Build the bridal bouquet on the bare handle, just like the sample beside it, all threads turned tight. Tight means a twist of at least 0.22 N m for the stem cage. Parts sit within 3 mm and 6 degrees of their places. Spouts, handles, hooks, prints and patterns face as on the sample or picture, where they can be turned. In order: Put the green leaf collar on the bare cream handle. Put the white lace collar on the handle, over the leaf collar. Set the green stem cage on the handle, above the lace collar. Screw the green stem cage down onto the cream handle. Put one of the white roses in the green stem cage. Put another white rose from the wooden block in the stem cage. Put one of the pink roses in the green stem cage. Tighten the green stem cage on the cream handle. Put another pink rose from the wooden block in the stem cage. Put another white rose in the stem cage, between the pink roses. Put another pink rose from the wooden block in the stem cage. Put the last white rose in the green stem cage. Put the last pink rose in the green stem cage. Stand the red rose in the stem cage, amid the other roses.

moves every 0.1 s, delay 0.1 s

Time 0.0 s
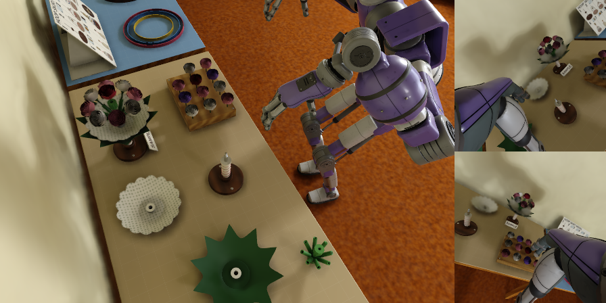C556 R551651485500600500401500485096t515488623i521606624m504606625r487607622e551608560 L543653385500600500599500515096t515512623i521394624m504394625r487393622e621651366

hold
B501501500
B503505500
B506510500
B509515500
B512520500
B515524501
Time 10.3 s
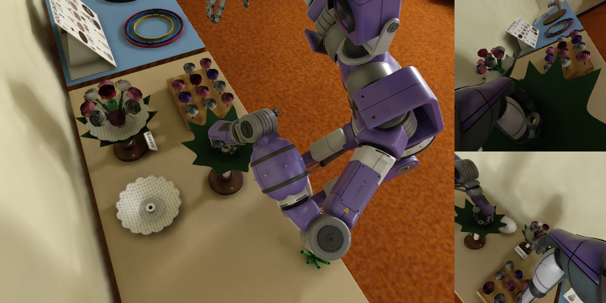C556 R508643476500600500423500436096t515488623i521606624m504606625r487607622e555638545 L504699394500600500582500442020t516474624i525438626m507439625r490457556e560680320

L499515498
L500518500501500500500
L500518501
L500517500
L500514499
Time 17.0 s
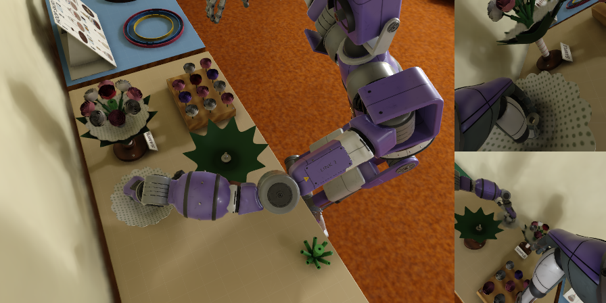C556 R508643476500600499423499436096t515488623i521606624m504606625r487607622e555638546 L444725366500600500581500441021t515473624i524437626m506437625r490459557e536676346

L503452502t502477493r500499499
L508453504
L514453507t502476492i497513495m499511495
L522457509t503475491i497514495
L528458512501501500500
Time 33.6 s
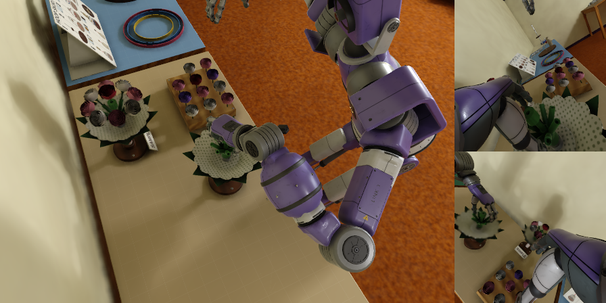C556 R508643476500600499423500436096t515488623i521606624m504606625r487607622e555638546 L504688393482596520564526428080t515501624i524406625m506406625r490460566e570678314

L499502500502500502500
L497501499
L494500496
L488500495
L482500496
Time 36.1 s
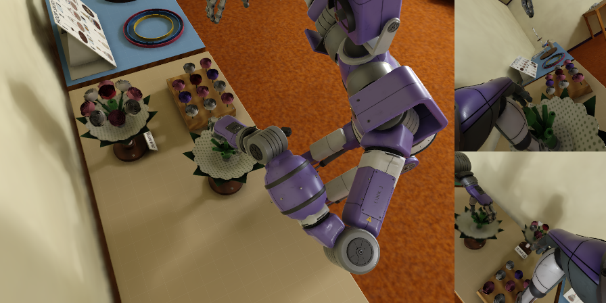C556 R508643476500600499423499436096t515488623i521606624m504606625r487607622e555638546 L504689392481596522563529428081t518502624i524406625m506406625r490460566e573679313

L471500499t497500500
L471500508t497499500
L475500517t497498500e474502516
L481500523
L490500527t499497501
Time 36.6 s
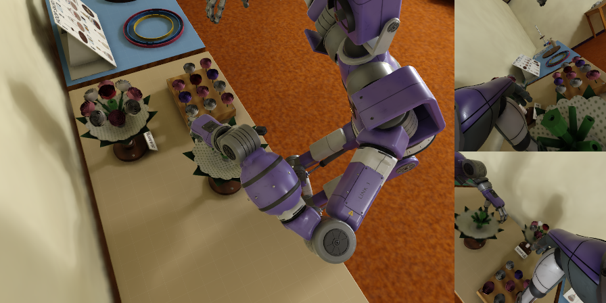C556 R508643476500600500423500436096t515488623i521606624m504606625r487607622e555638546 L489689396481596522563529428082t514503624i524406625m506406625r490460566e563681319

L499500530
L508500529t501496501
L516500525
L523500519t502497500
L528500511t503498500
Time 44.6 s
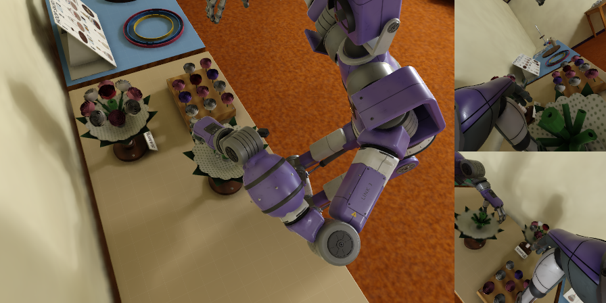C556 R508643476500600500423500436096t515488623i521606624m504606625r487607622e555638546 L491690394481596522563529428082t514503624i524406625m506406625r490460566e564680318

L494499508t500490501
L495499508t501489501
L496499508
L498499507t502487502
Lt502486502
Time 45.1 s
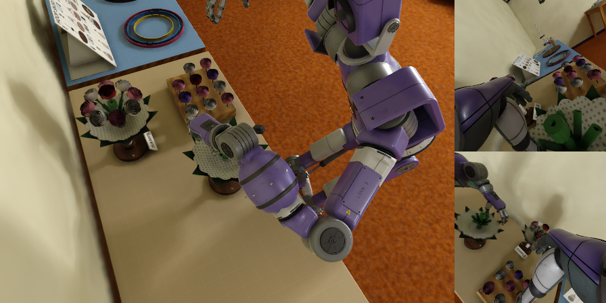C556 R508643475500600500423500436096t515488623i521606624m504606625r487607622e555638545 L489690396481596521563529428083t513504624i524406625m506406625r490460566e561681320

Lt503485502
L499499503
Lt504483502
Rr500498500 Lt504483502
Ri501500500m501500500r500475500 Lt505482502
Ri502500500m502500500r501445484 Lt505482501
Ri502500500r502441459 Lt505481501
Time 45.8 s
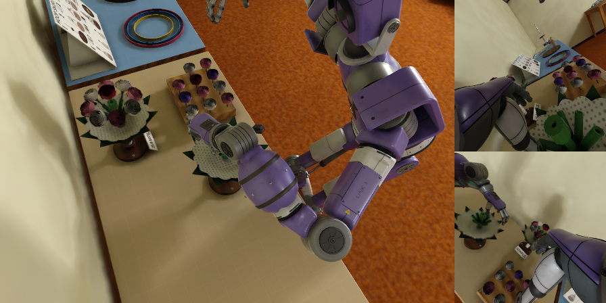C556 R508643475500600500423500436096t515488623i521606624m504606625r487600622e555638546 L489690396481596521563529428083t513504624i524406625m506406625r490460566e561681320

Rr502462446
Rr501489464 Lt505482501
Rr501498484
Rr501500495
R498502500500501500500t500503501i501494501m500497500 L500499503t506482501
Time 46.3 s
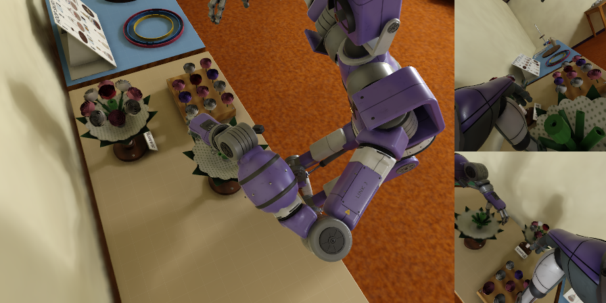C556 R508643475500600500423500436096t515488623i523606624m506606625r490541569e555638546 L489691396481596521563529428080t514501624i524406625m506406625r490460566e561681320

R493506497500503500500t500509501i501488501m500491500 L502498500
R487512492499507501500t500512501i500486501m500488500 L504498497
R479521486499512501500t500512500i500488500m500488500 L505499496
R474528482499515502500t500510500i500496500m500489500 L506496496t505487501
R472532481499516502500t500506500i500497500m500495500 L504487498t504491501
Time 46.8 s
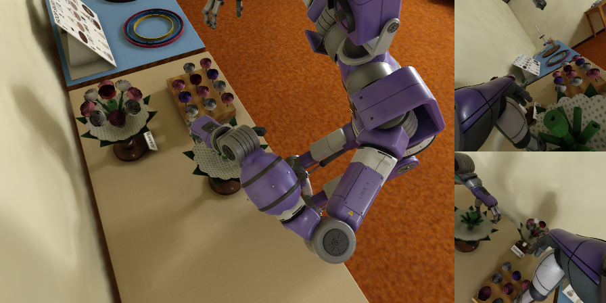C556 R501650471499600499415499447074t515501624i524589626m506593625r490541566e549638543 L490691394480596521563529428072t516493625i524406625m506406625r490460566e563680318

R473535482499517503500i500499500m501500500 L503475500500499499500t504495500
R475538483499518503500t500508500i500496500m500498500r500500499 L503463498499499499500t503497500
R477540484499518503500t500501500i500501500m500499500r500499500e479506486 L505459491498498498500t499506499
R479542484499518503500t500506500i500498500m500496500r500500499e478508485 L511465476498497497500t496511499
R481544485500518503500t500497500i500501500m500499500r500500501e477510483 L517472462498496497500t496511499
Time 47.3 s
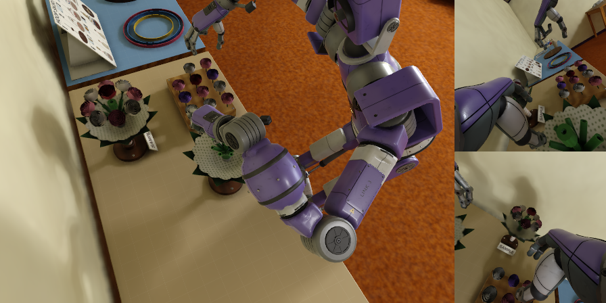C556 R488667462495600499404495474063t515509624i524586626m506588625r490540565e541641538 L492677392481596520565527429068t519489625i524406625m506406625r490460566e560673318

R482546486500518503500 L522477454497495497500
R483545488500518503500 L522480454497495497500t499504500
R483548488500519502500 L522481452497495496500
R483547488500518502500 L522482452497496496500
R487543490500515503500 L521482453497496496500
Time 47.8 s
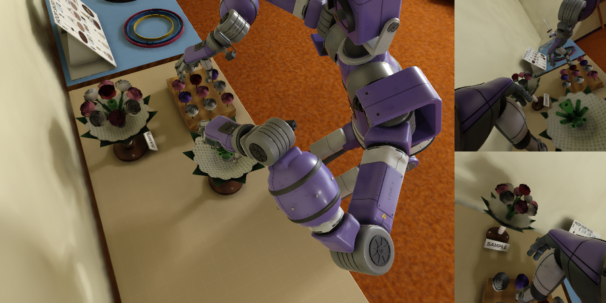C556 R478692455491600501401491507065t515507624i524587626m506587625r490540566e527649526 L503664368485598514572520434080t515501625i524406625m506406625r490460566e575663307

R492539494500512502500 L521482453497495496500e533480489
R496530497500508501500 L522481453497495496500
R498520499500504501500 L522481452497496496500
R499509500500502501500 L522482453497496496500
R500503500 L521482453497495496500
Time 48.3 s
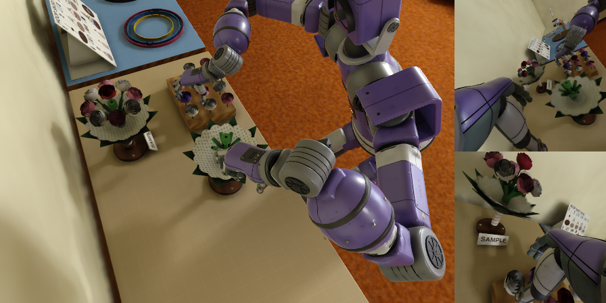C556 R474711452488599503404488527066t515507624i524587626m506587625r490540566e521659518 L516653340492599507579511440080t515501625i524406625m506406625r490460566e594652302

L522481452497495496500
L522481453497495496500
L520482454497495496500
L518485460497496497500
L514489469497497497500
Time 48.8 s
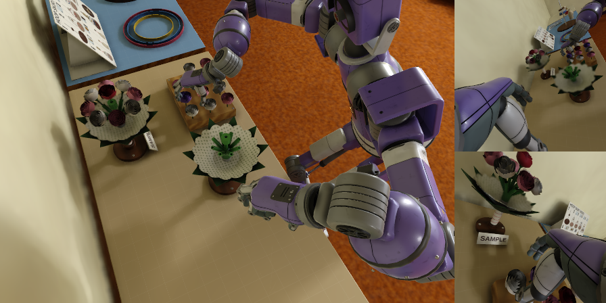C556 R474711452488599503405488527066t515507624i524587626m506587625r490540566e521659517 L528643315498600502585503447080t515501625i524406625m506406625r490460566e598648301

L509493480498498498500
R500500500 L503497490
L500499498
hold
hold
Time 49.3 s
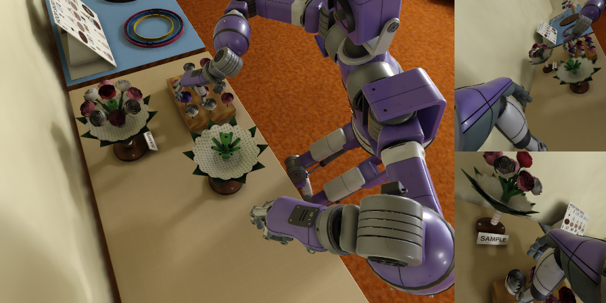C556 R474711452488599503405488527066t515507624i524587626m506587625r490540566e521659517 L532640307500600500586501448080t515501625i524406625m506406625r490460566e597648301

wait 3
L500501500
hold
hold
R500501500t500501500m500499500
R500508500t500505500i500496500m500495500
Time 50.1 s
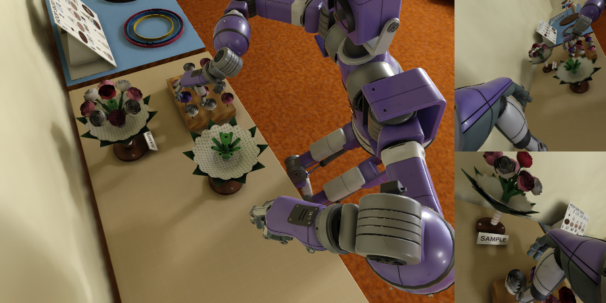C556 R474711452488599503404488527066t515507624i524587626m506587625r490540566e521659517 L532640307500600500586500448080t515501625i524406625m506406625r490460566e597648301

R500515500
R499521499t500505500i500496500m500495500
R499523499t500504500i500495500m500495500
R500521500t500504500i500495500m500495500
R500516500t500504500i500495500m500495500
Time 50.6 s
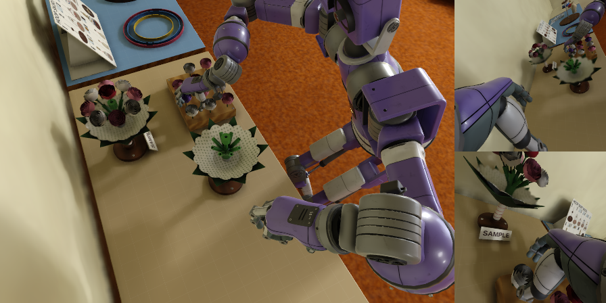C556 R474720452488599503404488527053t515513624i524581626m506580625r490540566e522664516 L532640307500600500586500448080t515501625i524406625m506406625r490460566e597648301

R500508501t500504500i500495500m500495500
Rt500504500i500495500m500495500
R500500500t500504500i500495500m500495500
Rt500499500i500494500m501500500
Ri500494500
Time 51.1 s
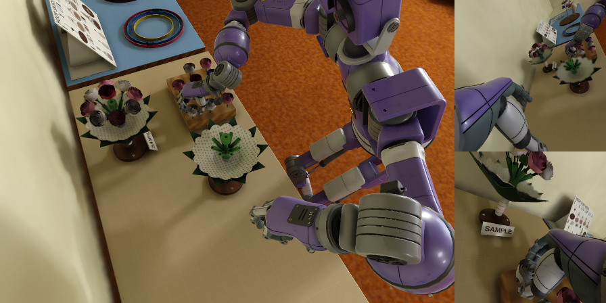C556 R474723452488599503405488527043t515517625i524574626m506574626r490540566e522665516 L532640307500600500586500448080t515501625i524406625m506406625r490460566e597648301

Rt500504499i500498499m500497499
Rt501514498i499496499m499493498r500500498
Rt501522496i499493498m499490497r500500497
Rt502523495i499490498m500490497
Rt501523495i499489498m500489497r500500497
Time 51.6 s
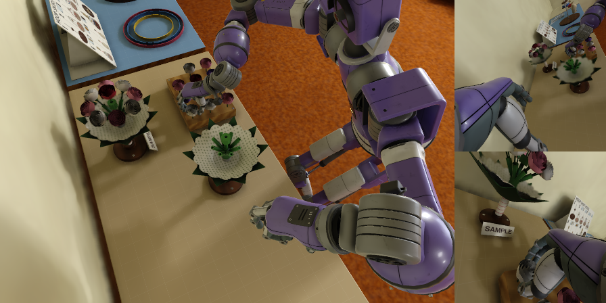C556 R474723452488599503404488527040t515518624i524572625m506573625r490540565e522665516 L532640307500600500586500448080t515501625i524406625m506406625r490460566e597648301

Rm500488497r500500497
hold
Rr500500497
R500498500
R500490500r500500497e499491502
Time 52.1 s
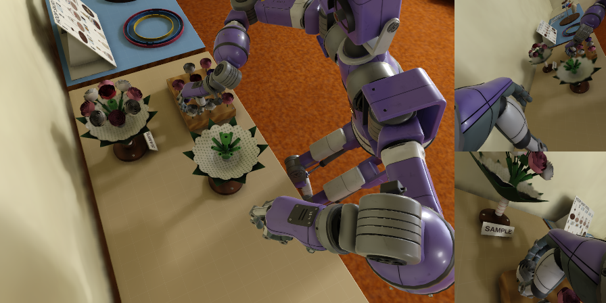C556 R474723452488599503404488527039t515518624i524571625m506573625r490541560e522665516 L532640307500600500586500448080t515501625i524406625m506406625r490460566e597648301

R500479500
R500464500r500501498
R501453500
R505447497497503500500
R510449493493507499500r499501499
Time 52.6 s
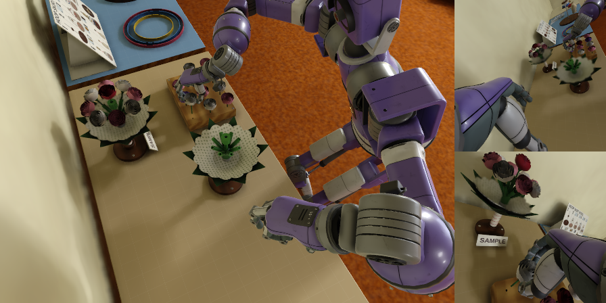C556 R474706452488599502405488528039t515518624i524571625m506573625r490541557e521657517 L532640307500600500586500448080t515501625i524406625m506406625r490460566e597647301

R515456490490511499500
R518466488488513499500
R519472487488514498500e495481493
R519473487487515498500e496473493
R519475487487514499500e498470494
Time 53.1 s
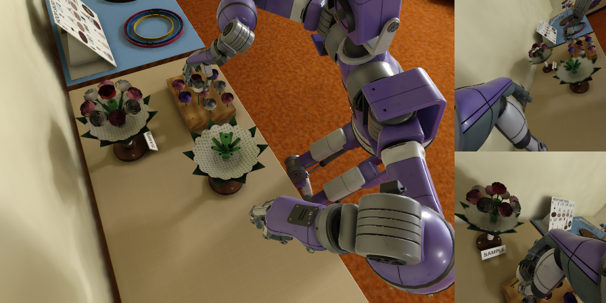C556 R484684444488598482415499552039t515518624i524571625m506573625r489542556e519645514 L532640307500600500586500448080t515501625i524406625m506406625r490460566e597647301

R519476487488514499500e500472493
R520477487488514498500e500471492 Le500499500
R521477486487514498500e502469491
R524480485487514499500e503469490 L500500500
R527483482487514499500e503469486
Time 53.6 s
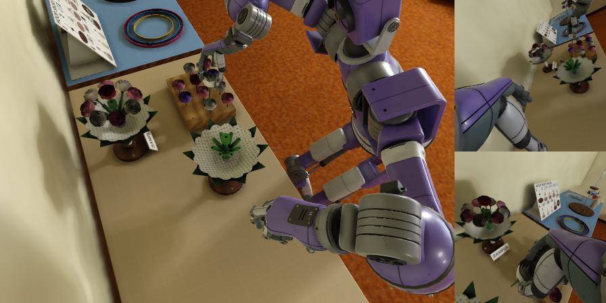C556 R494672437483592465429514570039t515518624i524571625m506573625r489542556e519632511 L532640307500600500586500448080t515501625i524406625m506406625r490460566e597647301

R531487478487514498500e502469481
R534492475487514498500e501471475
R535498474488514499500e497479470
R533504476489513499500
R520511483492509499500
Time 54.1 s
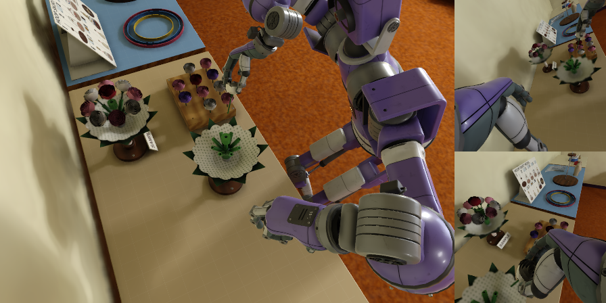C556 R511668424473582450450532580039t515518624i524571625m506573625r489542556e519617499 L532640307500600500586500448080t515501625i524406625m506406625r490460566e597648301

R508515491495505499500
R501511496497502499500
R500504499
hold
hold
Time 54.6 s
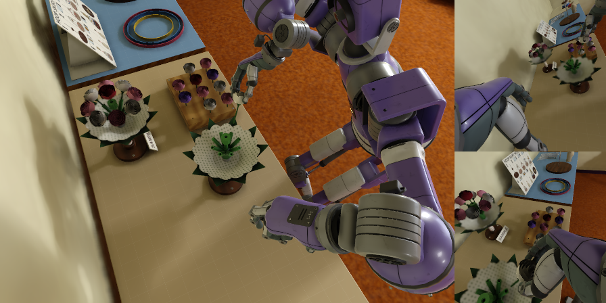C556 R515672420471579447456538581039t515518624i524571625m506573625r489542556e517618492 L532640307500600500586500448080t515501625i524406625m506406625r490460566e597648301

R500505495500501501500
R499509490500502502500
R499510489
R498509491501501501500
R498509493
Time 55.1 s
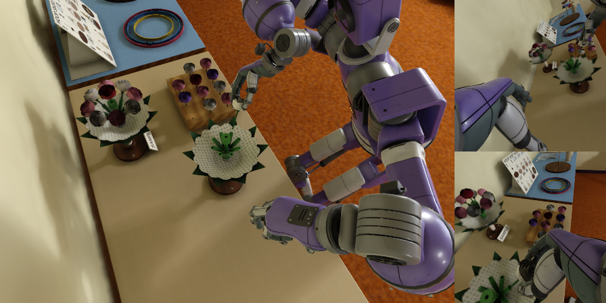C556 R515676416468579447456537582039t515518624i524571625m506573625r489542556e515619488 L532640307500600500586500448080t515501625i524406625m506406625r490460566e597648301

R497509493
R496509492
R497509492
R498507494
hold
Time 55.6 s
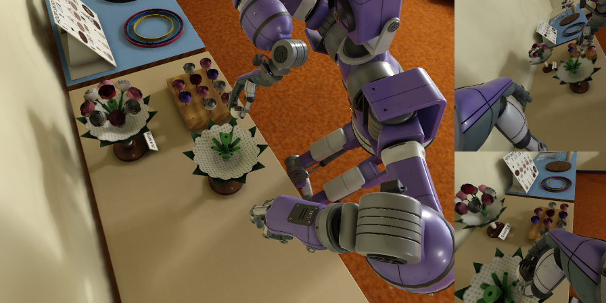C556 R513680413468579448457536582039t515518624i524571625m506573625r489542556e514621482 L532640307500600500586500448080t515501625i524406625m506406625r490460566e597648301

hold
hold
R498505496
R497508493
R496509492
R497508492
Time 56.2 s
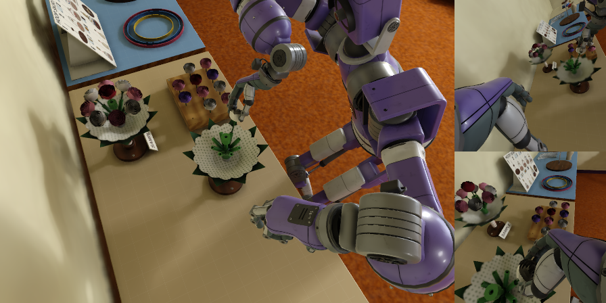C556 R512682411467579448457536582039t515518624i524571625m506573625r489542556e513623480 L532640307500600500586500448080t515501625i524406625m506406625r490460566e597648301

R498506495
hold
hold
hold
R499500499
hold
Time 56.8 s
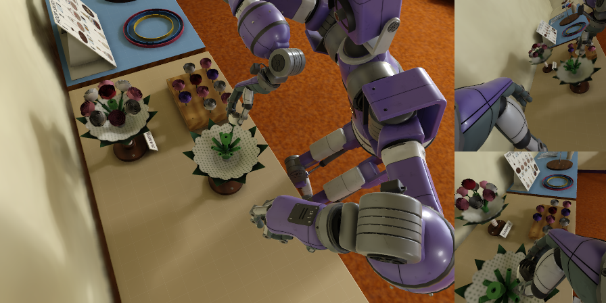C556 R512684410467579448457536582039t515518624i524571625m506573625r489542556e512624479 L532640308500600500586500448080t515501625i524406625m506406625r490460566e597648301

hold
R500501499
R500500500
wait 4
Rt501511498i499495499m500494498
Rt501500500i500499500m500499500
Rt500499500i500501500m500501500
Rt500499500i500502500m500502500
Rt500499500i500502500m500502500
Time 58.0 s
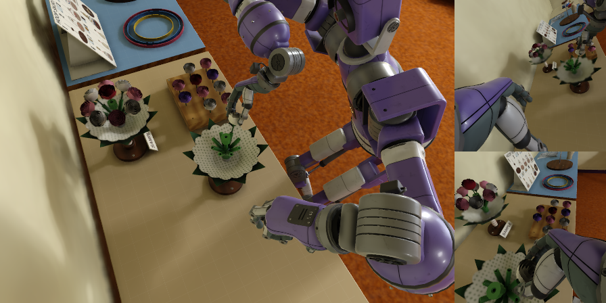C556 R512683410468579448457536582042t515516624i524573626m506574626r489542556e512624480 L532640307500600500586500448080t515501625i524406625m506406625r490460566e597648301

Rt500498500i500503500m500503500
Rt500492500i500510500m500508500r500499504
Rt500490500i500513500m500512500r501498506
Rt500493500r501498506
Rr500499505
Rr500500504
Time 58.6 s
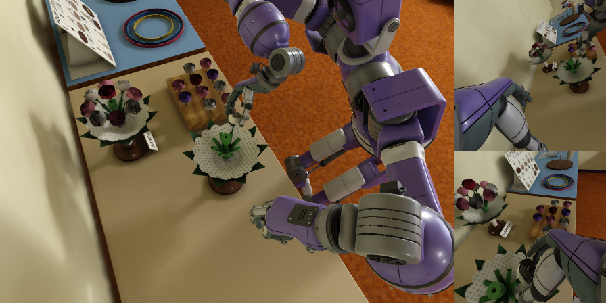C556 R512683410468579448457537582064t515507624i524586626m506586626r490540562e512624480 L532640307500600500586500448080t515501625i524406625m506406625r490460566e597648301

hold
hold
Rr500500501
R501497503
R504491508
R504479513502498500500
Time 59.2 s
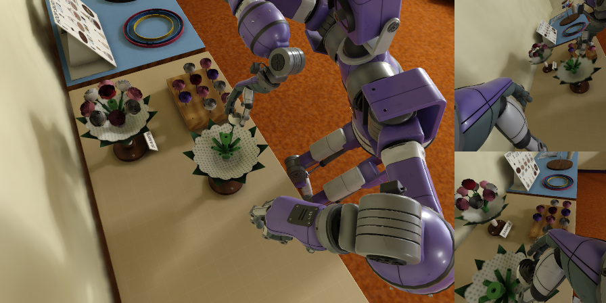C556 R512682411468579448457537582066t515506624i524587626m506588626r490540566e513623481 L532640307500600500586500448080t515501625i524406625m506406625r490460566e597648301

R501465518505496500500
R496463522510494500500
R491472525514491501500
R487488526515490501500
R484500527516490501500
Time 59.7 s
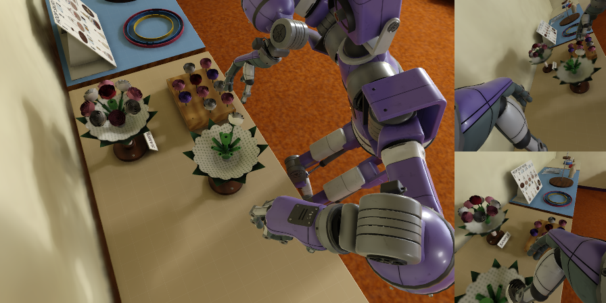C556 R511668423472586458447523582066t515506624i524587626m506588626r490540566e518615493 L532640307500600500586500448080t515501625i524406625m506406625r490460566e597648301

R483509528516489501500e507499518
R483514527516489501500e509494517
R484519527516490501500e506498514
R484525527516490501500
R483532528516489501500
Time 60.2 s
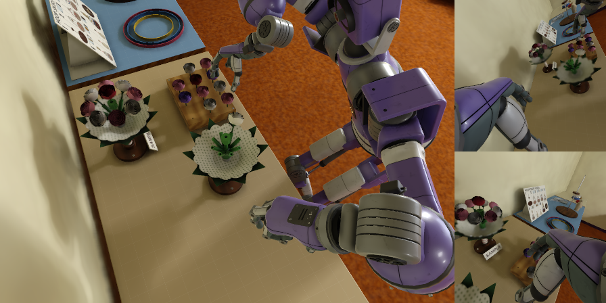C556 R503673437477595478433501574066t515506624i524587626m506588626r490540566e521615500 L532640307500600500586500448080t515501625i524406625m506406625r490460566e597647301

R483537528516489501500
R484540527516490501500
R485540526516490502500e496516505
R486542524515490502500
R489542519511492501500
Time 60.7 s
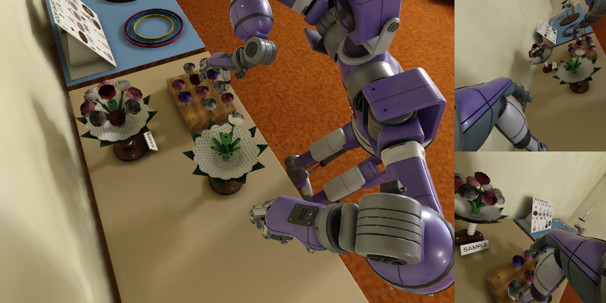C556 R494694453477597503420479556066t515506624i524587626m506588626r490540566e519624506 L532640307500600500586500448080t515501625i524406625m506406625r490460566e597648301

R493538513507495500500e493525500
R497528506e494521499
R499517501501500501500
R500508500
hold
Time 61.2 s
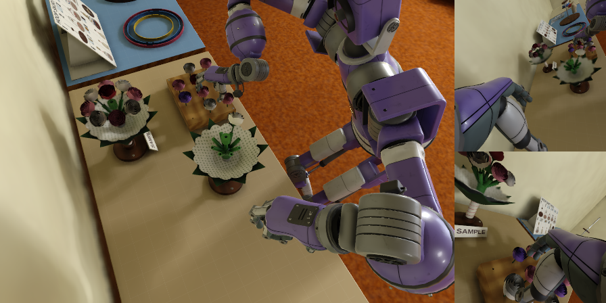C556 R490711459476596513416472546066t515506624i524587626m506588626r490540566e516635505 L532640307500600500586500448080t515501625i524406625m506406625r490460566e597648301

hold
hold
R500507499t500505500i500496500m500495500
R499515499
R499521499t500505500i500496500m500495500
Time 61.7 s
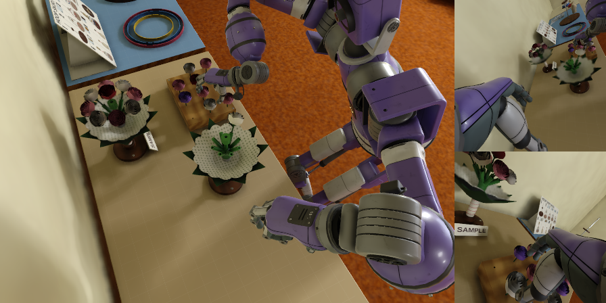C556 R490713459476596513416472546062t515509624i524585626m506585626r490540566e515635505 L532640307500600500586500448080t515501625i524406625m506406625r490460566e597648301

R500523500t500505500i500496500m500495500
R500520500t500504500i500495500m500495500
R500516500t500504500i500495500m500495500
R500508500t500504500i500495500m500494500
R500503500t500504500i500495500m500494500
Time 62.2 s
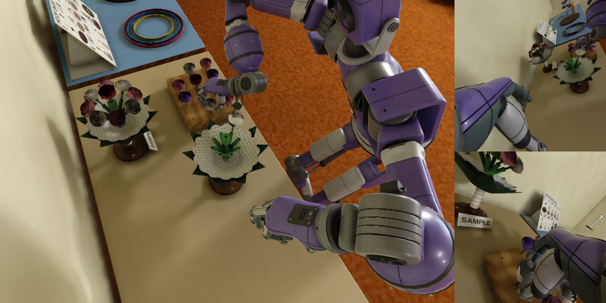C556 R490723459475596513416472546048t515515624i524578626m506578626r490540566e513642502 L532640307500600500586500448080t515501625i524406625m506406625r490460566e597648301

Rt500504500i500494500m500494500
Rt500499500i500494500m500500499
Rt500501500i500499500m500498499
Rt500510499i499496499m500495499r500500499
R500499500t501519497i499493498m500491498r500500497
